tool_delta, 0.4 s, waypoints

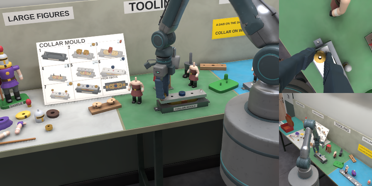R 78 623 1219, 0 100 0, 48 0 88, 27. Base. Camera 691, -2 45 89, 100 5 0

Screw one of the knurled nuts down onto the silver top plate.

R500500500501499500510 B500500500
